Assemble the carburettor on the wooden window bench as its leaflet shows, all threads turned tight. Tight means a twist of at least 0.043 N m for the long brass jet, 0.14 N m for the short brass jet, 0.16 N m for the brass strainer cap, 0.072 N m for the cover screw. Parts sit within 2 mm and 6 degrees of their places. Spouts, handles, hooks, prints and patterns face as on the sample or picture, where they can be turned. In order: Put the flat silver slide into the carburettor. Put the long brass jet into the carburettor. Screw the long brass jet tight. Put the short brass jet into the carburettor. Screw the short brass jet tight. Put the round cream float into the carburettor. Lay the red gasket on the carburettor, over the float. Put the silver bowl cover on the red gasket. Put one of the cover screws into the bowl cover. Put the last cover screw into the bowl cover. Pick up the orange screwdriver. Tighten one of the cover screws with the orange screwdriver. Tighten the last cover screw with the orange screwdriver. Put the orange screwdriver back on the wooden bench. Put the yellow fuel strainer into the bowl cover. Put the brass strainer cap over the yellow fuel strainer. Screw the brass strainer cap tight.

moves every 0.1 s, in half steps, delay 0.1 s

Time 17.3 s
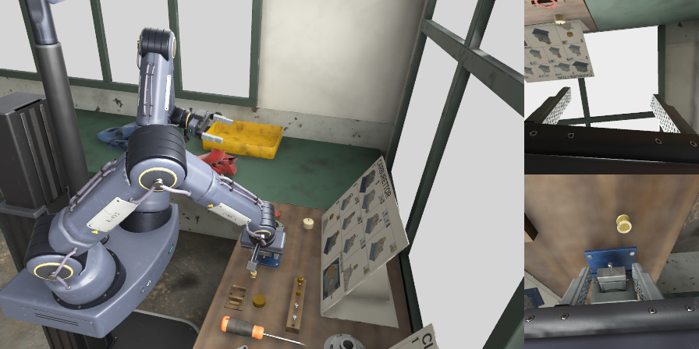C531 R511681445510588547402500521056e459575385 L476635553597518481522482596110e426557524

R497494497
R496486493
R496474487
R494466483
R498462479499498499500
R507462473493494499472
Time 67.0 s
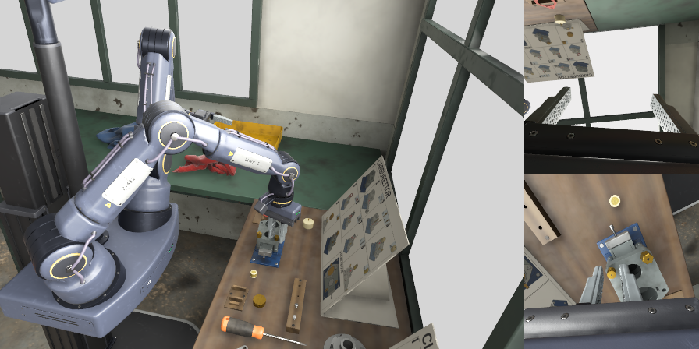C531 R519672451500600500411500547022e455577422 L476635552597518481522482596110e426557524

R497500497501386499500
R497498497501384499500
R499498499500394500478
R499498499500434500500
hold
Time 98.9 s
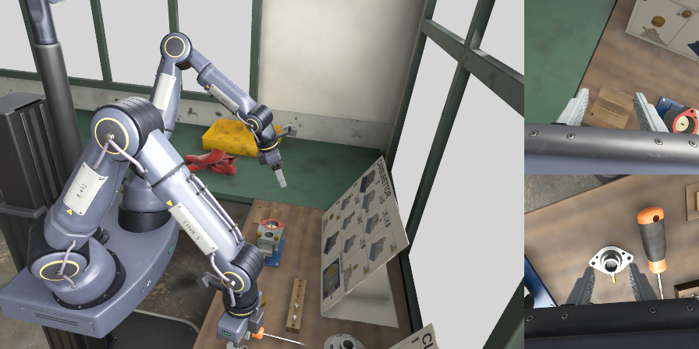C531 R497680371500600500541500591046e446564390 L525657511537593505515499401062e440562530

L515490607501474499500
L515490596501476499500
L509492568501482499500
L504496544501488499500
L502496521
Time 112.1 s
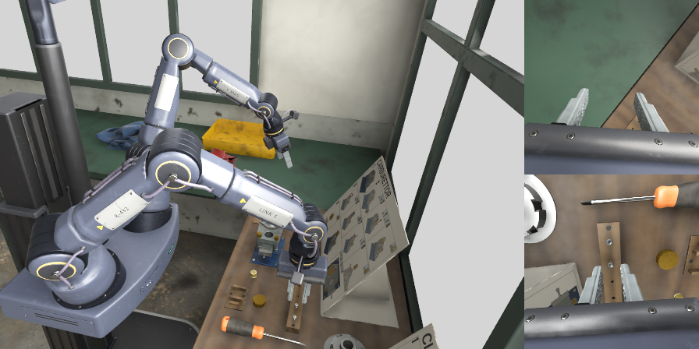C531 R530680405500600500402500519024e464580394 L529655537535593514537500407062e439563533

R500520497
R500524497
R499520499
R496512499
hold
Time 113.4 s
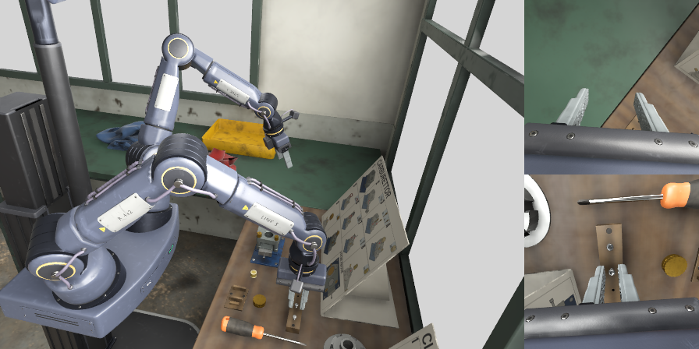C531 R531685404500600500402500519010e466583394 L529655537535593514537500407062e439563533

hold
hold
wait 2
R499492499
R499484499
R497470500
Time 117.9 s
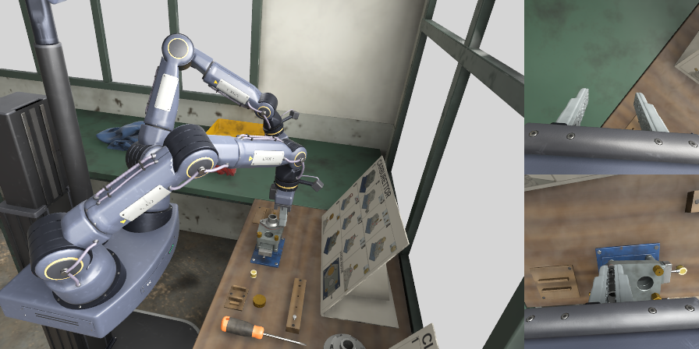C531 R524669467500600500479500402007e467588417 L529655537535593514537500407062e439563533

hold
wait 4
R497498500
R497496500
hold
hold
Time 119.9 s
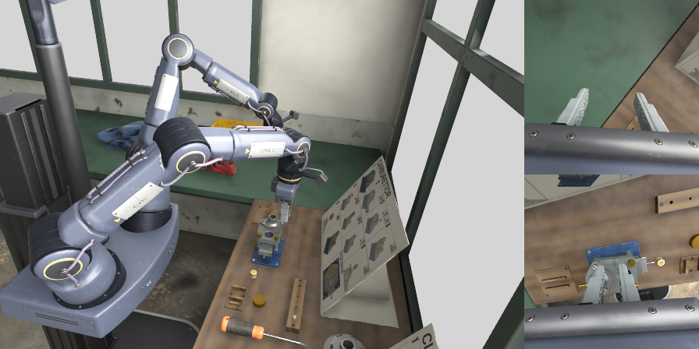C531 R524659456500600500468500405023e464582411 L529655537535593514537500407062e439563533

R505536390500532500500e493484448
R505536390500532500500
R504536391500532500500
R504536388500534500500
R504538388500534500500
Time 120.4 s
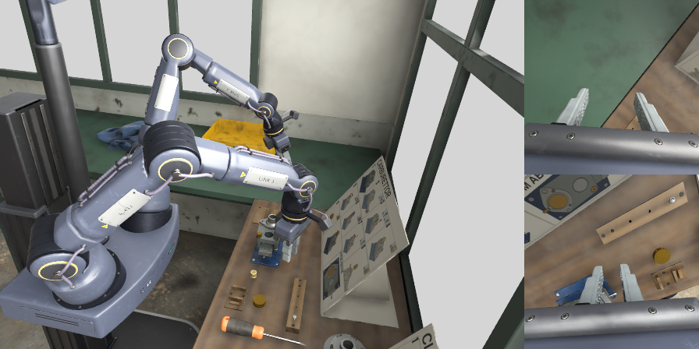C531 R526669426500600500441500419023e462578396 L529655537535593514537500407062e439563533

R505536390499532499500
R505534395499530499500
R504530408500528500500
R501522434500520500500
R501514456500512500500
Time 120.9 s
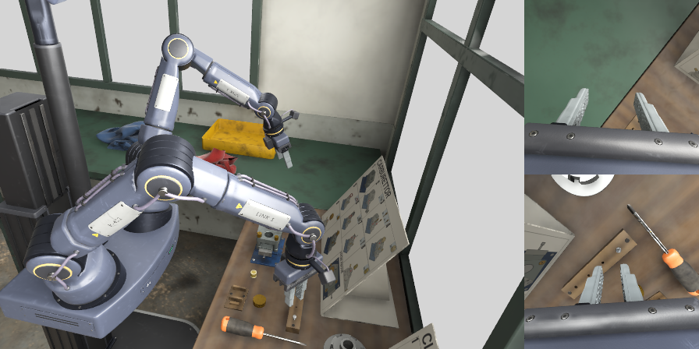C531 R528678400500600500421500439023e462579384 L529655537535593514537500407062e439563533

R500504480500506500500
hold
hold
hold
hold
R499504499
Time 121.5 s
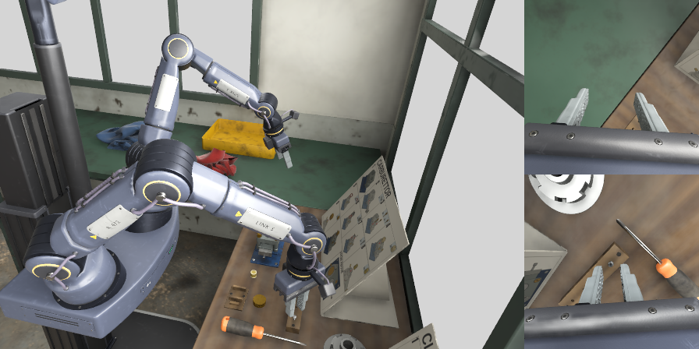C531 R528680396500600500418500442023e463580382 L529655537535593514537500407062e439563533

R500512500
R500520500
R500524500
R499520499
R497512497
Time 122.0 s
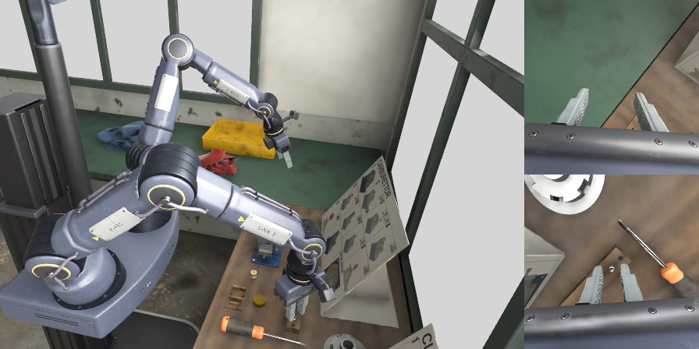C531 R529684396500600500418500442023e464582382 L529655537535593514537500407062e439563533

R499504499
hold
hold
R497498500500500500476
hold
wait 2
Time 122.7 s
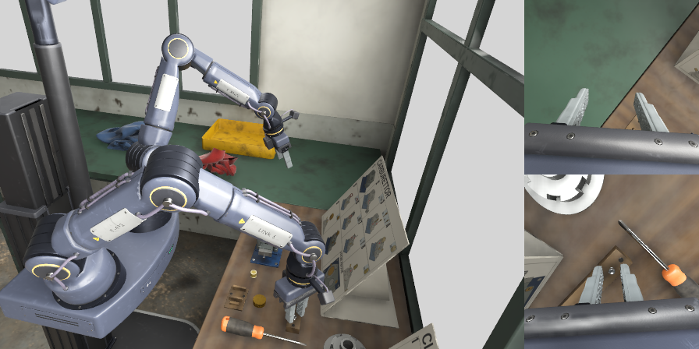C531 R529685396500600500418500442023e465583382 L529655537535593514537500407062e439563533

hold
hold
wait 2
R499492499
R499484499
R499470499
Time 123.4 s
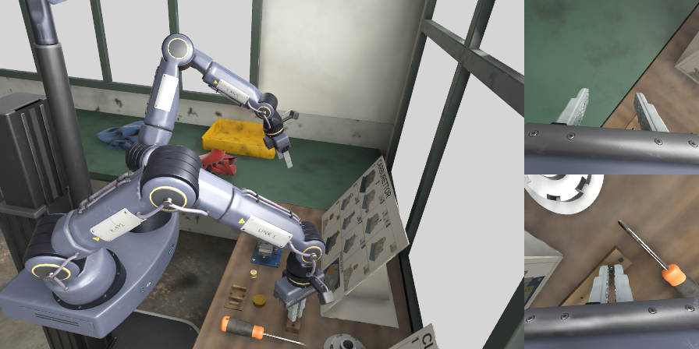C531 R529685396500600500418500442007e465583382 L529655537535593514537500407062e439563533

R496460501
R487450513500494500500e479472510
R476448527500490500500
R463448545500484500500
R452452560500478500500
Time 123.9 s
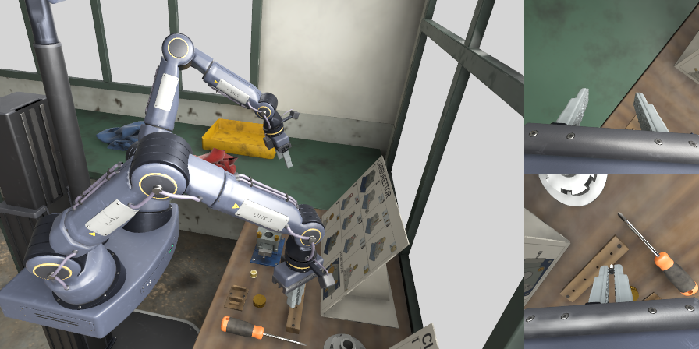C531 R527674399500600500420500439007e460577383 L529655537535593514537500407062e439563533

R447454574500476500500
R445458581500474500500
R447462585500474500500
R451464592500472500500
R457470595500472500500
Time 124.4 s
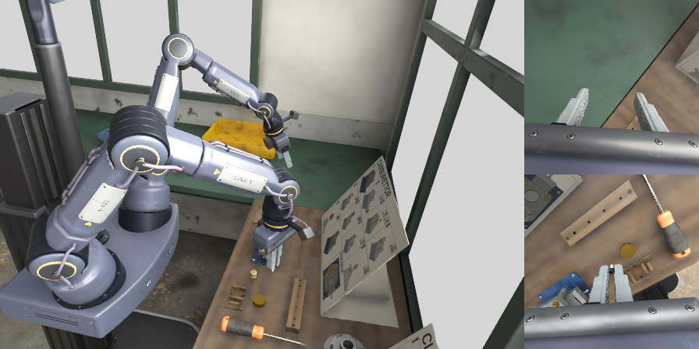C531 R513663418500600500436500423007e450568388 L529655537535593514537500407062e439563533

R461478599501472501500
R471486601501474501500
R481494605500474500500
R493504600500474500500
R503512599500474500500e527530566
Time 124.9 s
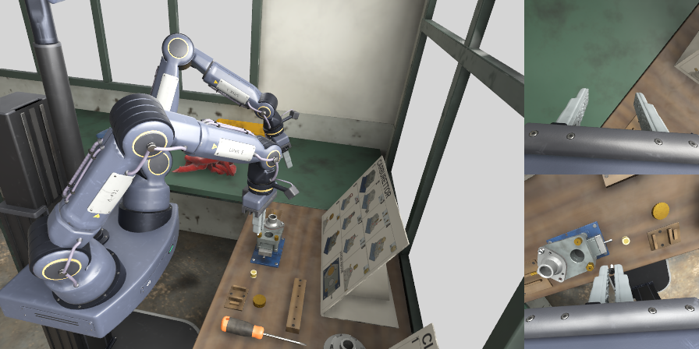C531 R505658446500600500457500410007e450567399 L529655537535593514537500407062e439563533

R512520593501476499500
R516522581501478499500
R514518554501484499500
R511512531501490499500
R503506514
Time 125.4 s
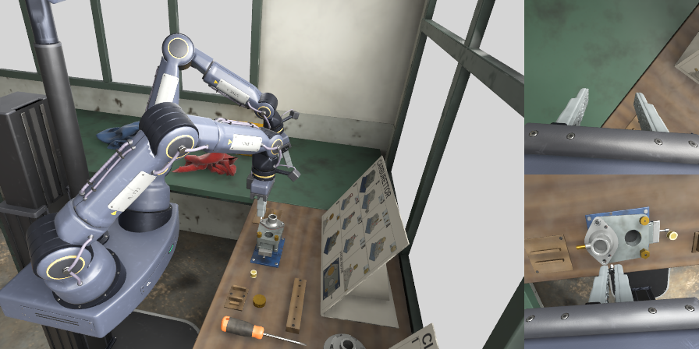C531 R508663468500600499477499403007e458576414 L529655537535593514537500407062e439563533

R499502504
hold
hold
R499500496
R499502496
R497506497
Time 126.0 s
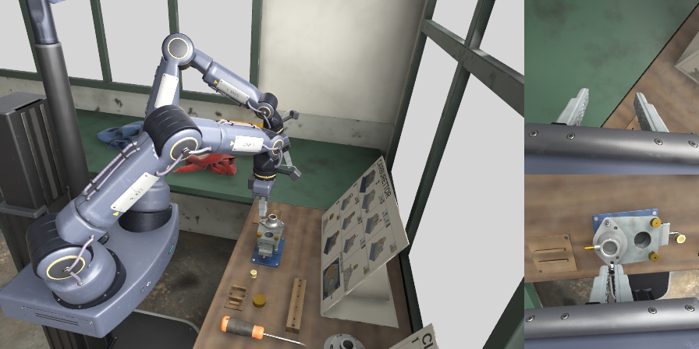C531 R508664470500600500479500402007e458578416 L529655537535593514537500407062e439563533

R499510499
R499516499
R499520499
R496518499
R499512499
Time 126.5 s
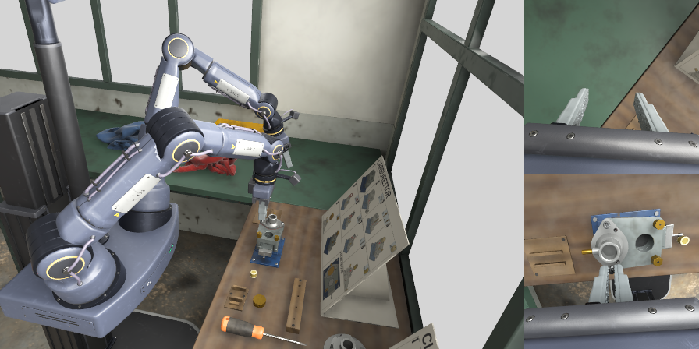C531 R508668470500600500479500402007e459579416 L529655537535593514537500407062e439563533

R499506499
hold
hold
R499498499500500500510
R499498499500500500508
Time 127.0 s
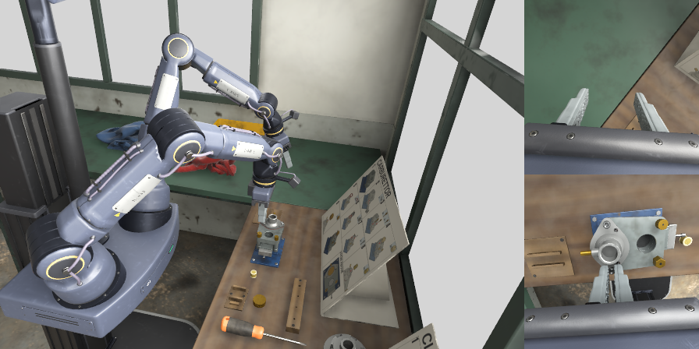C531 R508669470500600500479500402007e460579416 L529655537535593514537500407062e439563533

hold
hold
hold
hold
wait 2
R497492497
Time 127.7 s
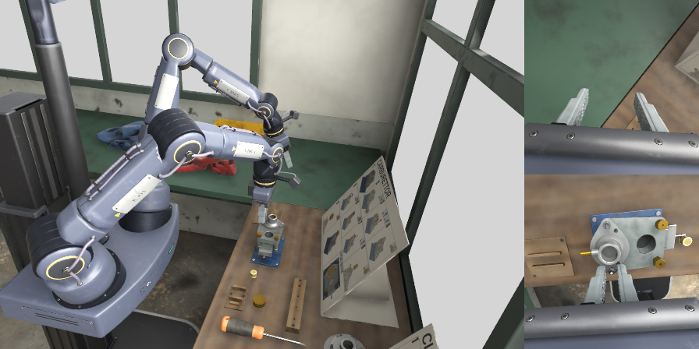C531 R508669470500600500479500402015e460579416 L529655537535593514537500407062e439563533

R497482497
R499468499
R499458499
R497452494500504500500
R496454487500512500500
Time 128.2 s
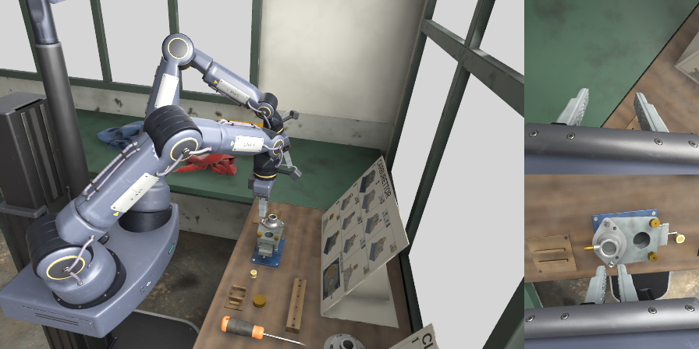C531 R508662470500600500478500402015e459578415 L529655537535593514537500407062e439563533

R496468470500532497500
R493486451500554494539
R490506434500572494500
R488518421501586493500e463466478
R487524414504594493500e460468480
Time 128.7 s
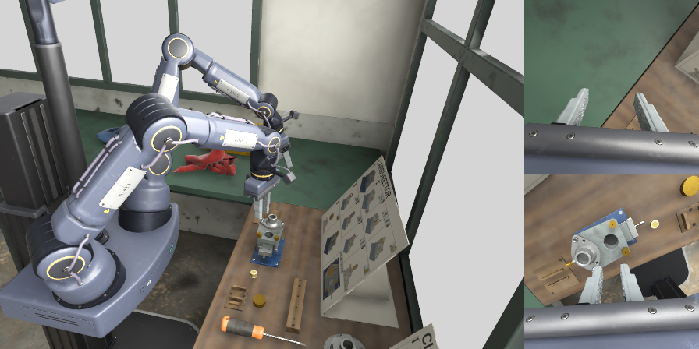C531 R507658458504600499437502422031e452570410 L529655537535593514537500407062e439563533

R488522415504594493500
R488524412504598493500
R488524415506596491500
R488524412507596490500
R488524412508596491500
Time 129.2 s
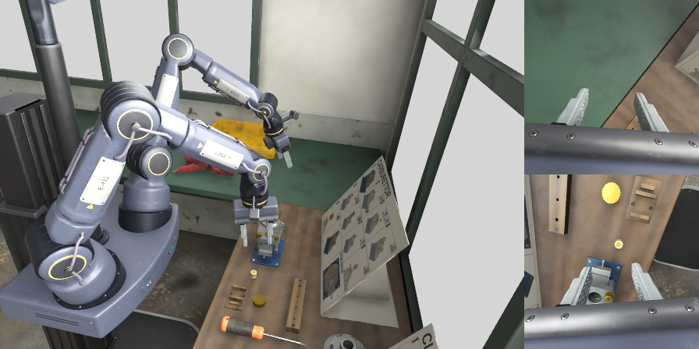C531 R505665435510599498401510499054e443563405 L529655537535593514537500407062e439563533

R487524414511596491500
R488524412510596490500e480490500
R487524414513594490500e484492504
R487524414514594489500
R487522414516592490500
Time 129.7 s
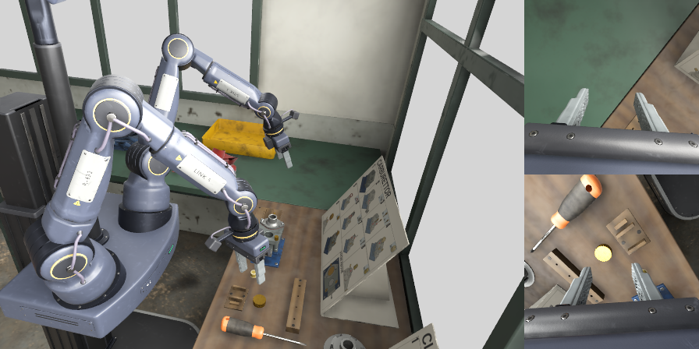C531 R502672412517598497438513577054e437560403 L529655537535593514537500407062e439563533

R488524412516594490500
R490522419516588490500
R490520428514576491500
R491514449510554493500
R494508466507536496500
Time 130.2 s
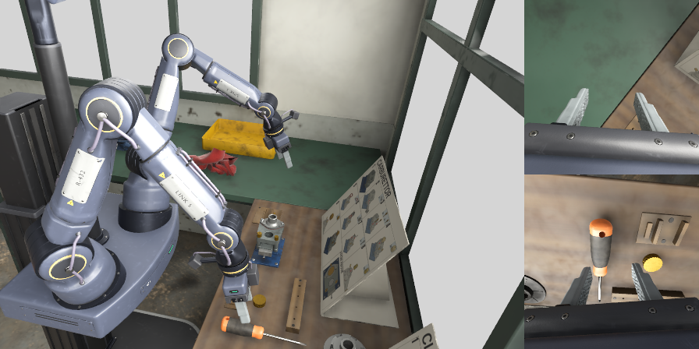C531 R500678392523597495510502599054e437560401 L529655537535593514537500407062e439563533

R496502484504516499500
R499500496501504499500
hold
hold
R503502497
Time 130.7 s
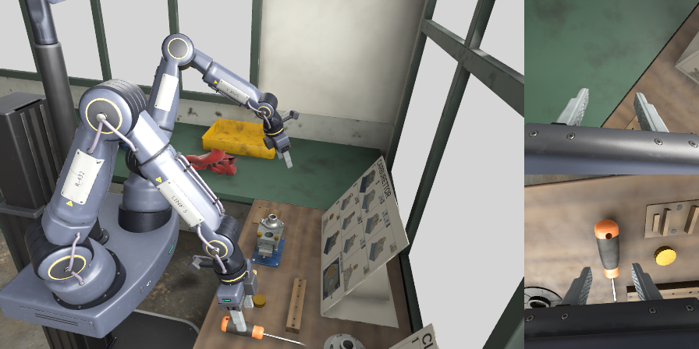C531 R499679389524597495522500598054e438560400 L529655537535593514537500407062e439563533

R506508494
R508518494
R511526494
R510530496
R508528497
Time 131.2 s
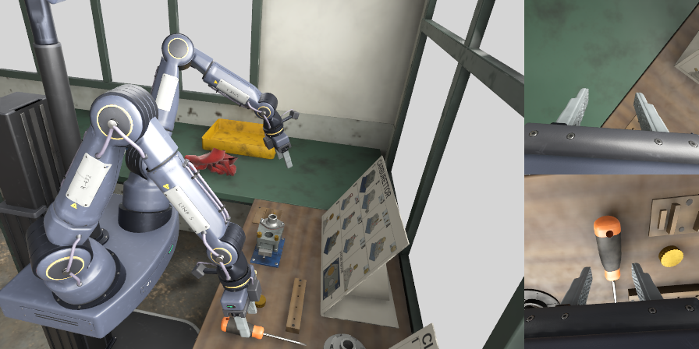C531 R502683388524597495521500598054e442562399 L529655537535593514537500407062e439563533

R506526497
R506526497
R501520499
R501512499
hold
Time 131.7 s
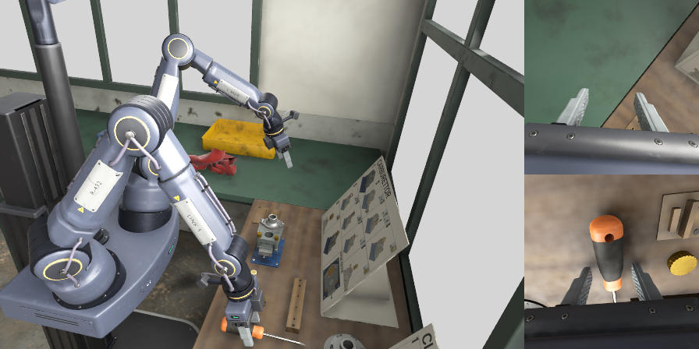C531 R504690387524597495521500598054e449566399 L529655537535593514537500407062e439563533

hold
R499498499500502500460
R499498499500502500460
R497498500500500500460
hold
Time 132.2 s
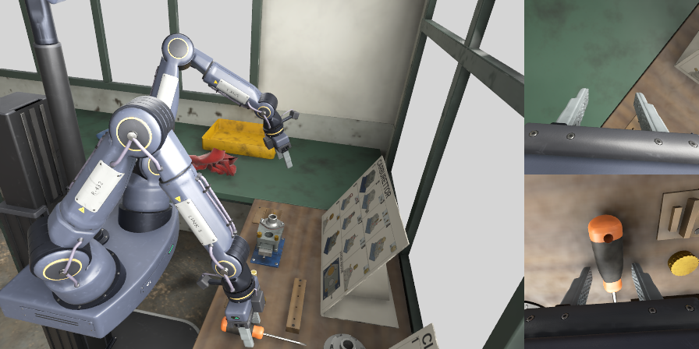C531 R504690387523597495522500597050e450567399 L529655537535593514537500407062e439563533

R499500499500500500460
R499500499500500500470
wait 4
R496494499
R494484500 L497498497500498500500
R492470500 L496492490497490500500
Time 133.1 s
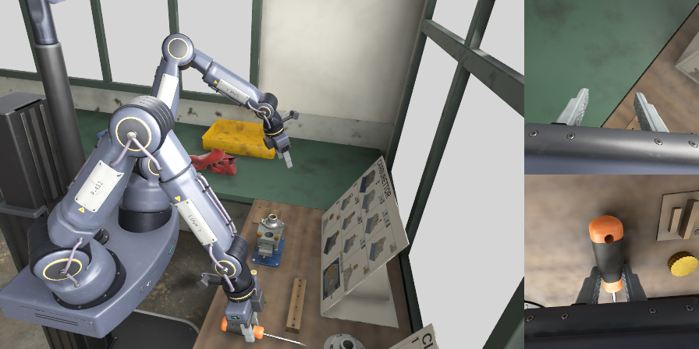C531 R504690387523597495522500598029e449567399 L529655537535593514537500407062e439563533

R489458500 L493484479492478500493
R486450503 L491472460483456497500
R487446504501502499500 L488464443475438497500
R492444514508510494500 L485456429472424497500
R496444527517522491500 L485452424470416499500
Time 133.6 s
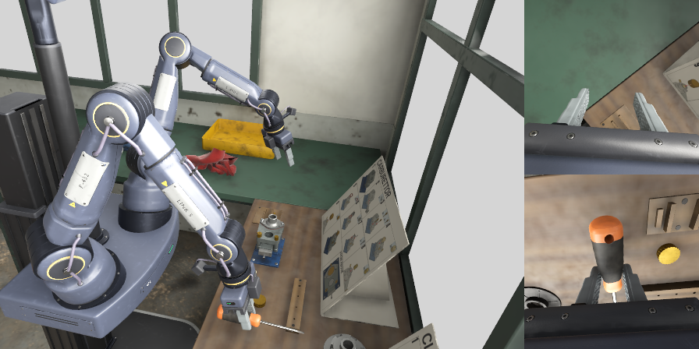C531 R501679388524597495522499597029e440561400 L527650529532594513563489423055e438561530

R503444542530538490500 L485452421470412499500
R512446557540548486500e456482488 L484452422470412499500
R516446566548554486500 L484452422473412499500
R516444572552558487500 L485450421475408500500
R517442571557558491500 L485452421476408502500
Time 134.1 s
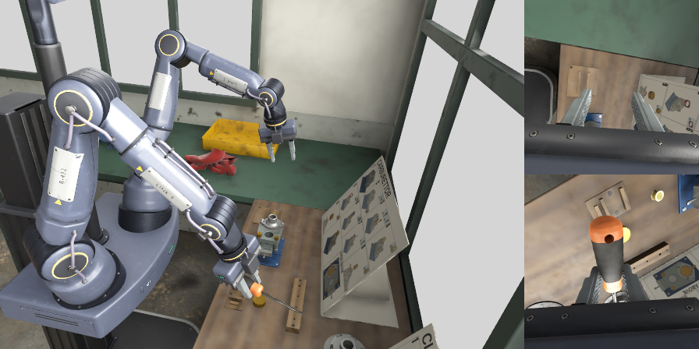C531 R503665401535593513553469579029e427555396 L524637508524597510597476496055e438559526

R519442572559556494500 L485450421476408502500
R517442571562554497500 L483450421479408502500
R517442571562552500500 L484452422480408503500
R516440572565548502500 L485452421483408503500
R516438572568546505500 L485450421484406504500
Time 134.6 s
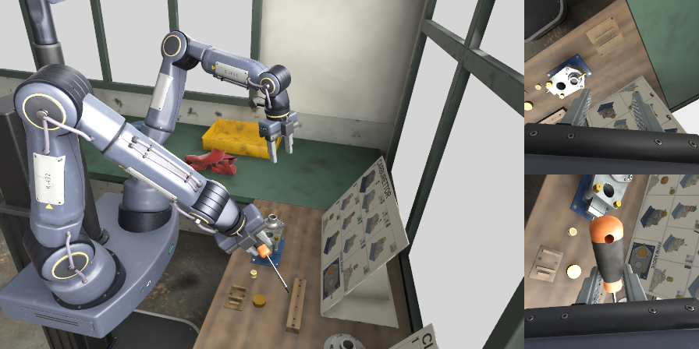C531 R508650420552577537578440516029e419553389 L520624487515599506566485574055e444560523

R516440566568540508500 L484452425487410504500
R514440568568538511500 L484452425487408504500
R513440566569534512500 L484454425489410506500
R514438568572532515500 L485452424490410507500
R514442562569526515500 L485454427492414506500
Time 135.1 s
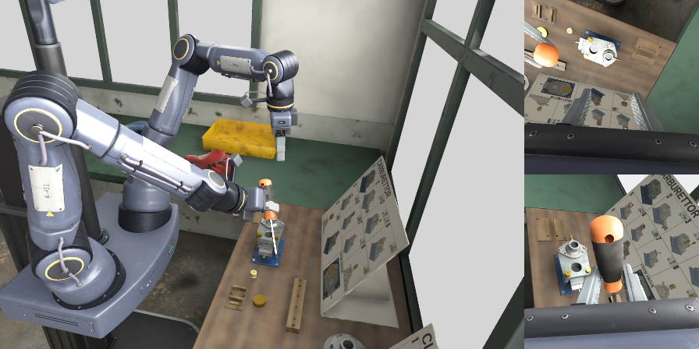C531 R512634439563553557577459452029e419554381 L517611467506600503488498599055e454561515

R513446558564522515500 L487458434494420506500
R507460541547516512500 L488470452496440504500
R506474525530510507500 L491480469497462503500
R501486513516504504500 L496490484499480501500
hold
